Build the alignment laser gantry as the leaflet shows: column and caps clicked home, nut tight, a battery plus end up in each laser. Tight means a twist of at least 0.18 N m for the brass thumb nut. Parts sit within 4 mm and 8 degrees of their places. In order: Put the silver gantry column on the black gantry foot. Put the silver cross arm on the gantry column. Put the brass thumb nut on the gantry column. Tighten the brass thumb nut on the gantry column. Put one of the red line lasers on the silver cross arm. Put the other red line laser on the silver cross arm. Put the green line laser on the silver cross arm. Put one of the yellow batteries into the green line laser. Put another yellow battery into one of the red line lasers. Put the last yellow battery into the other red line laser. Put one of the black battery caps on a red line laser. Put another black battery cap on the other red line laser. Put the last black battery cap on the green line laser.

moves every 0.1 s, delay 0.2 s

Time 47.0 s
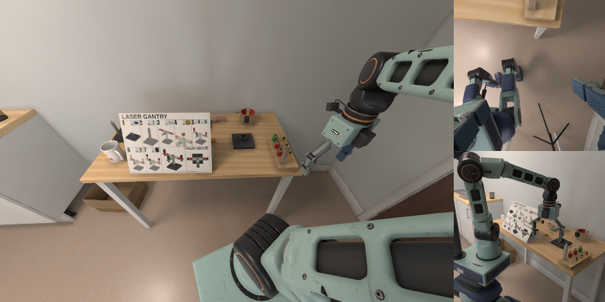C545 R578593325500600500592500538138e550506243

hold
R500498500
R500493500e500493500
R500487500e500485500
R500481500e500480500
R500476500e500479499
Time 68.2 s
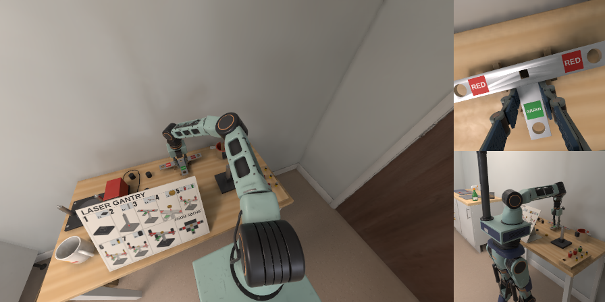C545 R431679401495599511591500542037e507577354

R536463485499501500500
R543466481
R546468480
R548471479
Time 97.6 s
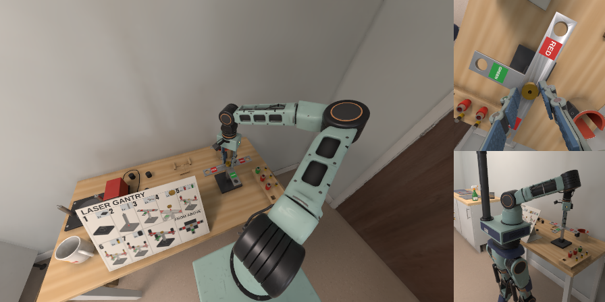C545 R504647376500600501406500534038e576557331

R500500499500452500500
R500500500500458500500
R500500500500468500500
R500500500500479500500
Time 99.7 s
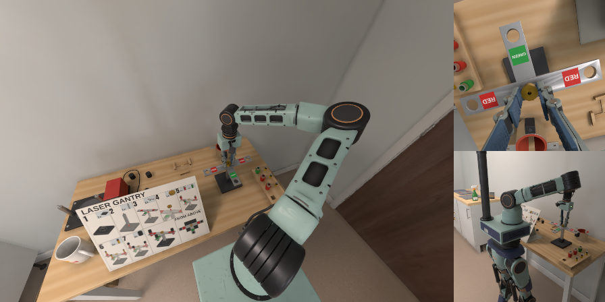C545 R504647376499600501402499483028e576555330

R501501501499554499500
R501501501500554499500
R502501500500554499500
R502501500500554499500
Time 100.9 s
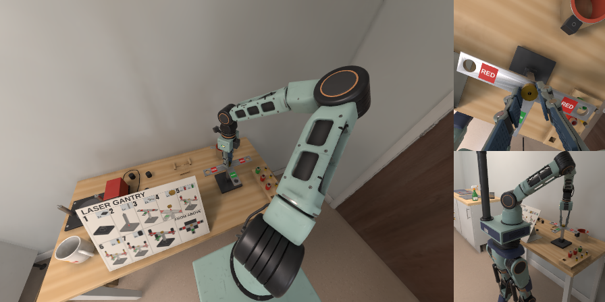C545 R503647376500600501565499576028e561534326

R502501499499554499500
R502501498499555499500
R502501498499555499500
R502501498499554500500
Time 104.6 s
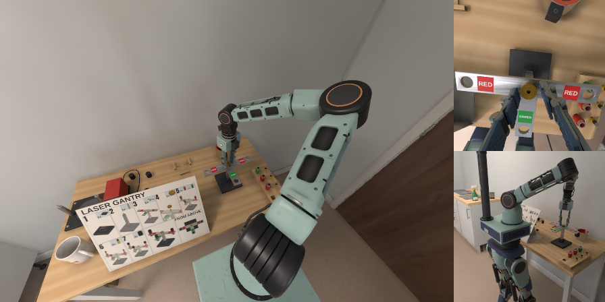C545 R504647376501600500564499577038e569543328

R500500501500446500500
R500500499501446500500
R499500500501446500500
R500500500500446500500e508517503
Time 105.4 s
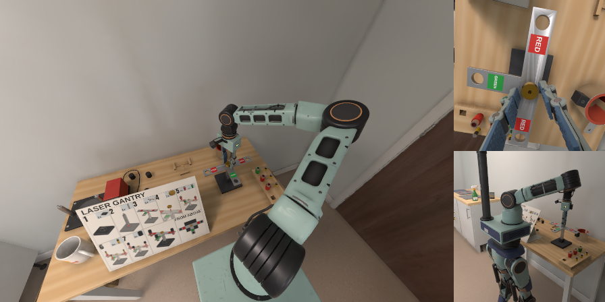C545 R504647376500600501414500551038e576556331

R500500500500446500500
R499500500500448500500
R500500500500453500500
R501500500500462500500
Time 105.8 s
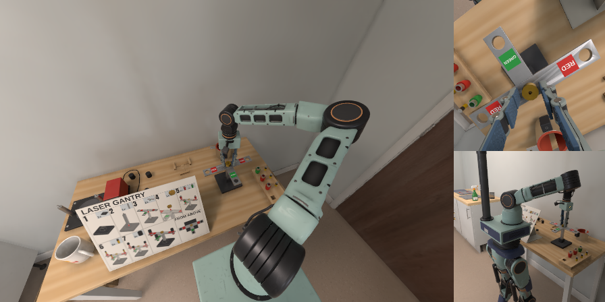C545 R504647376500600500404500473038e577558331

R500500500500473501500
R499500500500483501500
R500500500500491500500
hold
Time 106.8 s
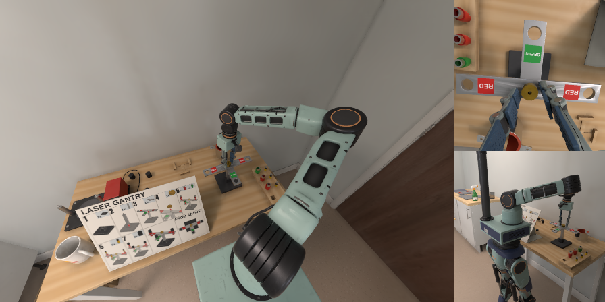C545 R504647376499600500427499432035e578561331

hold
hold
R500500500500503500494e499495499
R500500500500515500500e493480497
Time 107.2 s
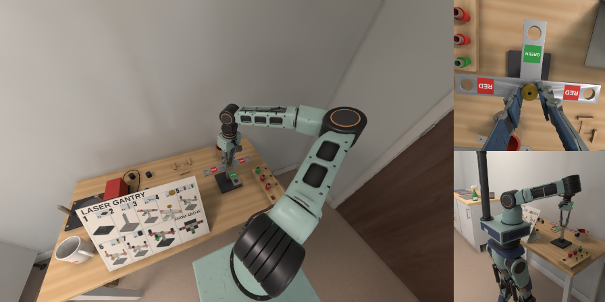C545 R504647376499600500427499432029e578561331

R500500500500530500500
R500500500500543499500
R501500500500550499500
R501501501500553499500
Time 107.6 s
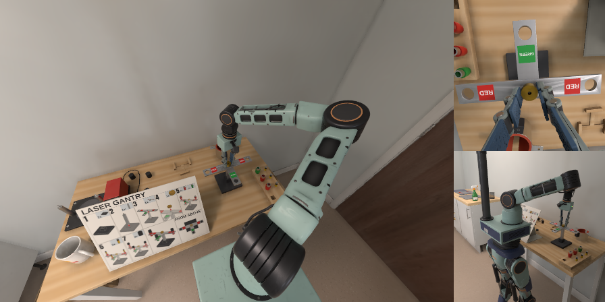C545 R504648376499600500409499459029e575553330

R501501501499554500500
R501501501499555500500
R501501500499554499500
R501501500500554499500
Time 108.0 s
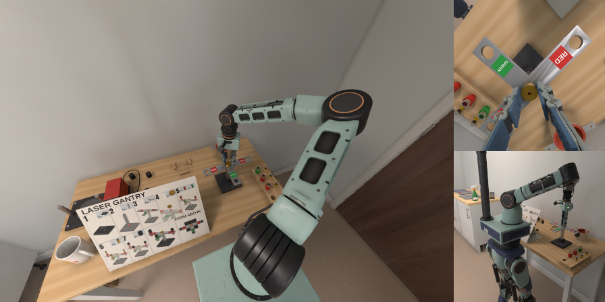C545 R503648376499600501407499537029e571546329

R502501500500554499500
R502501500499553499500
R502501500499554499500e488488499
R502501500499554499500
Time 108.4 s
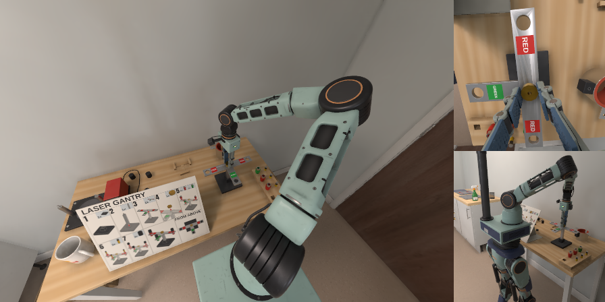C545 R503647376500600501463499593029e565538327

R502501500499554499500
R502501499499554499500
R502501499499554499500
R502501499499554499500
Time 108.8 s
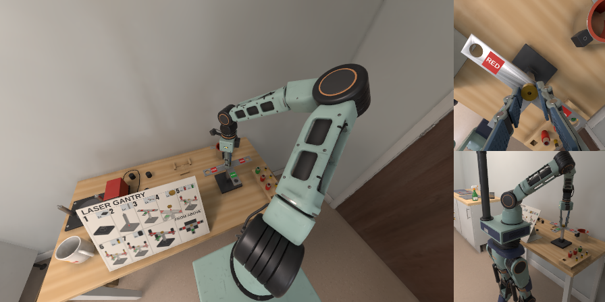C545 R503648376500600501534499594029e561534327

R502501499499554499500
R502501499499555500500
R502501499499554499500e480487495
R502501499499554499500e485491497
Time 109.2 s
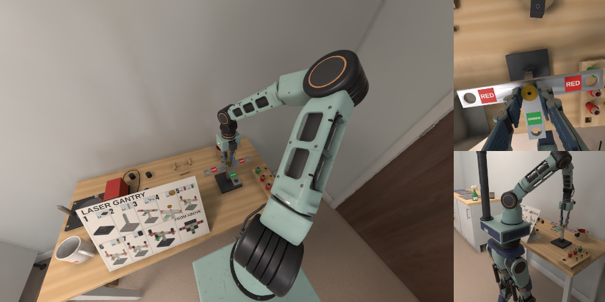C545 R503648376500600500595500530029e552527324

R502501499499554499500e495496499
R502501499499553499500e500500500
R502501499499554499500e501501500
R501501499499554499500e500500500
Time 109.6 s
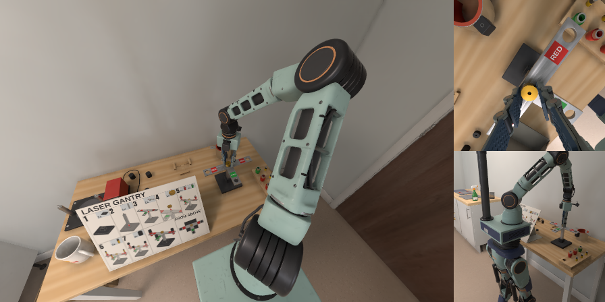C545 R503648376499600499587500451029e549524323

R501501499499553499500e499499500
R501501499499545499500e501500501
R501501499499534500500e502501501
R501501499499524500500
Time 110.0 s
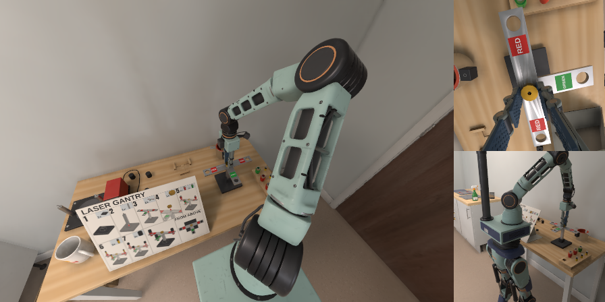C545 R503647376499600500526500403029e549524323

R501501499499516499500
R501501499499508499500
hold
hold
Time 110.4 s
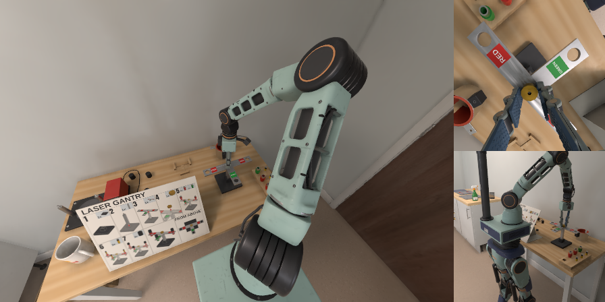C545 R504648376499600500493500400029e548523323

hold
R501500499500500500510
R501500499500500500509
hold
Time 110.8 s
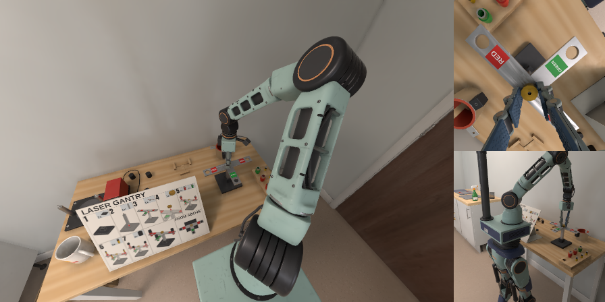C545 R504648376499600500492500400031e547523323

R499500500499499500500
R499500500499497500500
R500500500500485500500
R500500501501470500500
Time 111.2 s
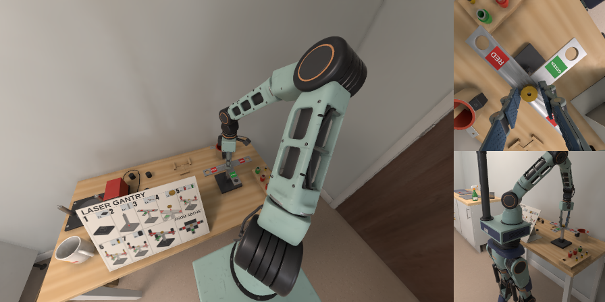C545 R504648376499600499494499400038e548524323

R500500500500457500500
R500500500500450500500
R500500501500448501500
R500500500500447501500
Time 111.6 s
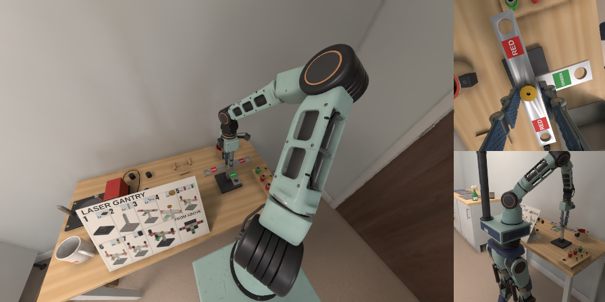C545 R504648376500600499551499414038e554528325

R500500500500446500500
R500500500501446500500
R500500500501446501500
R500500500500446500500
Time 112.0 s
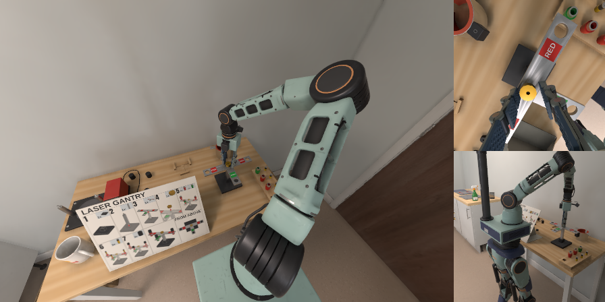C545 R504648376501600499595499468038e560533326

R499500500500446500500
R499501500500446500500
R500500500500446500500
R500500500500446500500
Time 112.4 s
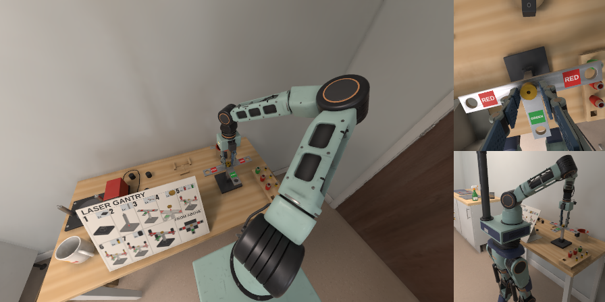C545 R504648376501600500583499556038e568542329

R500500500501447500500
R500500500501446500500
R500500500500446500500
R500501500500446500500e510519503
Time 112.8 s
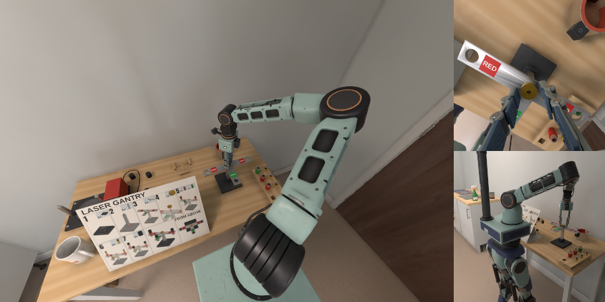C545 R504648376501600501525499597038e571547330

R500500500500446500500
R500500500500447500500
R500500500500447500500e502502499
R500500500501446500500
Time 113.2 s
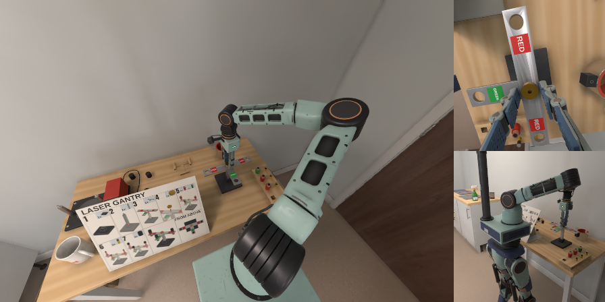C545 R504648376500600501438500579038e576556331

R500500500501446501500e503503499
R500500500500446501500e500497499
R500500500500445500500
R499500500501448500500
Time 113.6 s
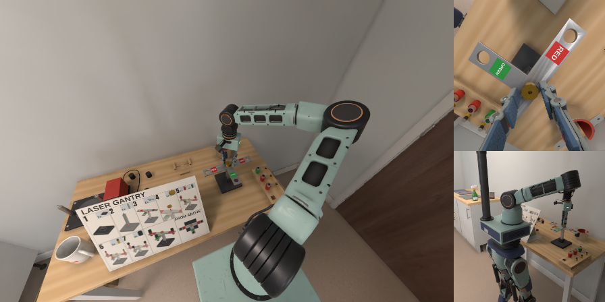C545 R504648376499600501400499508038e576556330

R500500500501457500500
R500500500500470500500
R500500500500481500500
R500500500500489500500
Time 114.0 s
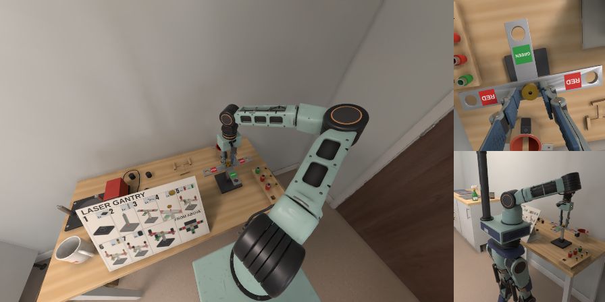C545 R504648376499600500415499447038e577559331

R500500500500495500500
hold
hold
hold
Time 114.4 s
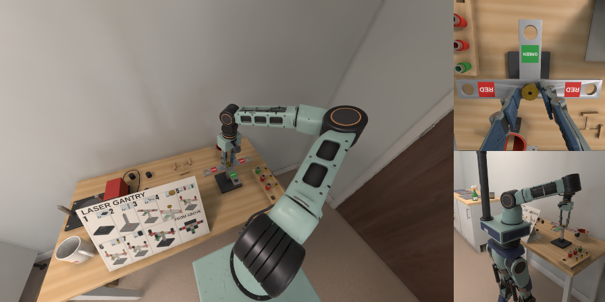C545 R504648376499600500421499438038e578560331

hold
R500501500500500500485e498494499
Re497493499
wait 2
R500500500500503500500
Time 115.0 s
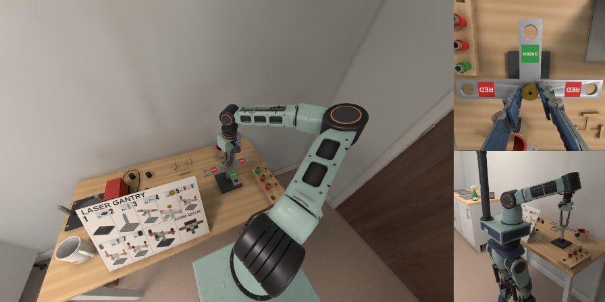C545 R504648376499600500421499438029e577558331

R500500500500515500500
R500500500500529500500
R500500500500542500500
R500500500499550500500
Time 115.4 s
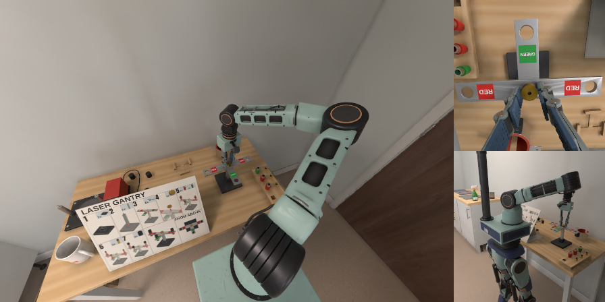C545 R503648376499600500412499452028e576556330

R501500500499553500500e493486498
R501500500499555499500
R501500500500555499500
R501500500500554499500
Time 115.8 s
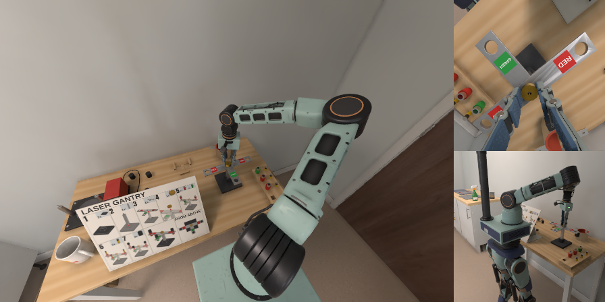C545 R503648376499600501403499524028e573549329

R501500500499554499500
R501501500499554500500
R502501500499554499500
R502501500499554499500
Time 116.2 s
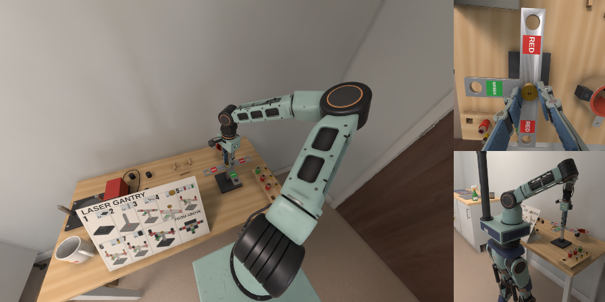C545 R503648376500600501443499582028e569544329

R502501500499554499500
R502501499499553499500
R502501499499545499500
R502501499499535499500
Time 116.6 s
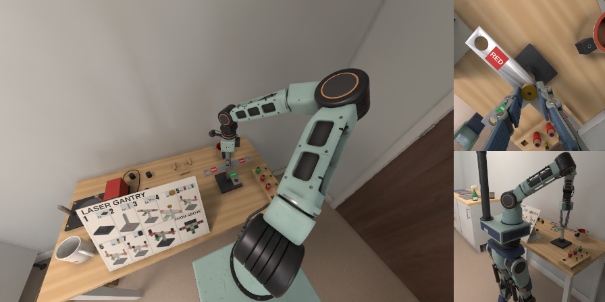C545 R503648376500600501531499595028e561535327

R502501499499531499500
R502501499499530499500
R502501499499530499500
R502501499499530499500
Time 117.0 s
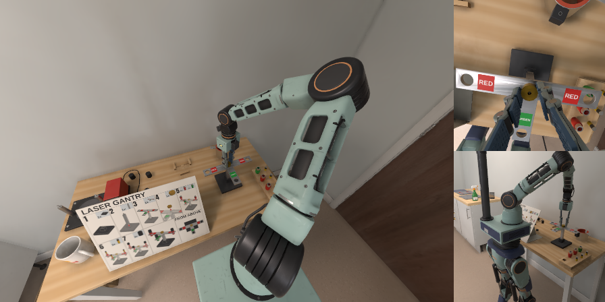C545 R503648376500600500576500565028e557531326

R502501499499530500500
R502501499500530500500
R502501499500530499500
R502501499499531499500
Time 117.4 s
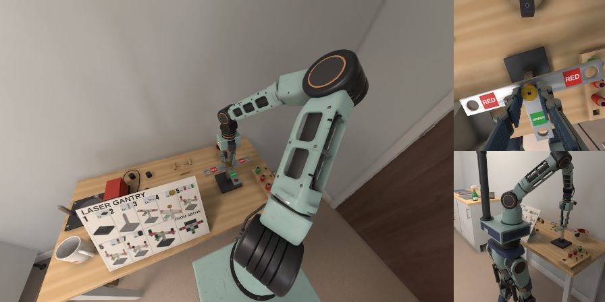C545 R503648376500600500597500525028e553527325

R502501499499530499500
R502501499499530499500e494496499
R502501499499530499500e497499500
R501501499499530499500
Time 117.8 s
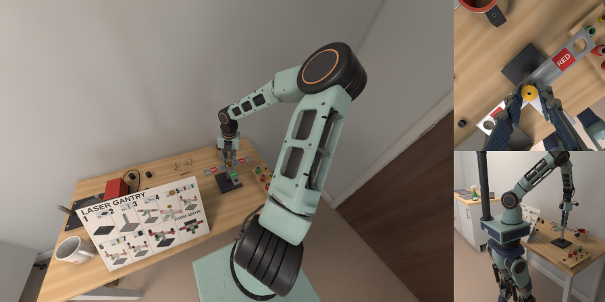C545 R503648376500600499598500480028e550525324

R501501499500530499500e500501500
R501501499500529499500
R502501499499522500500
R500500500500490500500
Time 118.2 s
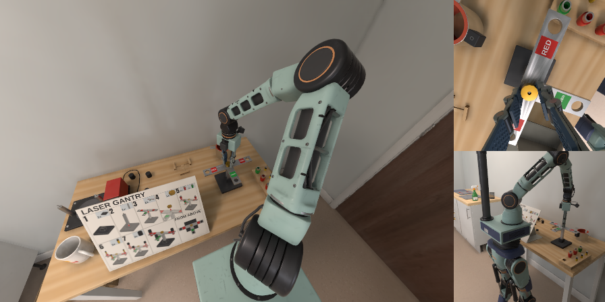C545 R503647376500600500579500439029e549524323

hold
hold
hold
hold
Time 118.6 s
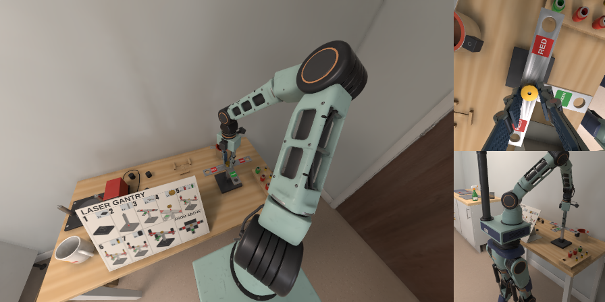C545 R503647376500600500581500441028e550525324

R500500500500505500500
R500500500500508500500
R500500500500507500500
hold
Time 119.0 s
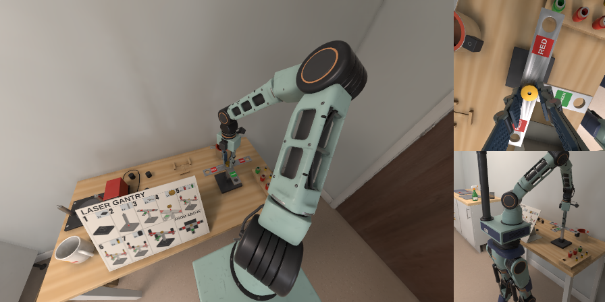C545 R503647376500600500579500438028e549525324

hold
hold
R500500500500501500510
R500500500500501500509
hold
